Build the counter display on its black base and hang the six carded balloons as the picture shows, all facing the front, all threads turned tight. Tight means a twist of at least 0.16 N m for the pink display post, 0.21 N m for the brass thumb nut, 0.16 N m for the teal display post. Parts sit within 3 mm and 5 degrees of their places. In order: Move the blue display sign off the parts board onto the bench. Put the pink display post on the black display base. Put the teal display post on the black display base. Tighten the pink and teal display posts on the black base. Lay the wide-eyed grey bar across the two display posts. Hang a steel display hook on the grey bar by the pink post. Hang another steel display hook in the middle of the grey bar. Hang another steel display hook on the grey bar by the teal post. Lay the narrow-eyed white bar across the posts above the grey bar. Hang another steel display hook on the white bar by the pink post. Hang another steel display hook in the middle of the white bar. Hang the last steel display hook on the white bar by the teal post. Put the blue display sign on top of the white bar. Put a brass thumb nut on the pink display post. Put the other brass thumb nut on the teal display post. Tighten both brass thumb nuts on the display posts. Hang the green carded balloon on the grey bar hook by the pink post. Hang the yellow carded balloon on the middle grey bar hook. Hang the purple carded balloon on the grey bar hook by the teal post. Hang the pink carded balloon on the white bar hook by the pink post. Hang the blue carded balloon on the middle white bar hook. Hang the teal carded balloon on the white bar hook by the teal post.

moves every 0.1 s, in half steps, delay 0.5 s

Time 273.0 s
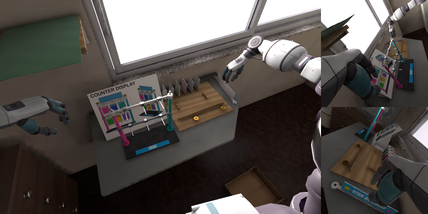C550 R606686460494600499404494474023t521536653i530579655m506579655e672617369 L405613326510598517447520418025t521465653i530420655m506420655e409598194

R500528500502498499500e492506503
R502528499
R502528499
R500528500
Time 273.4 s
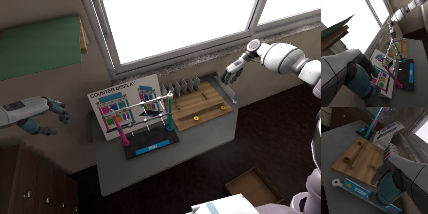C550 R606692461494600500404495473023t521536653i530579655m506579655e671620369 L405613326510598517447520418025t521465653i530420655m506420655e409598194

R500518500
hold
hold
hold
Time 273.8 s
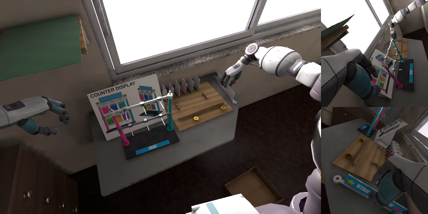C550 R606699460495600500404495473023t521536653i530579655m506579655e669623369 L405613326510598517447520418025t521465653i530420655m506420655e409598194

Rt500504500i500495500m500496500
Rt500506500i500493500m500495500
Rm500495500
Rt500505500i500493500m500495500
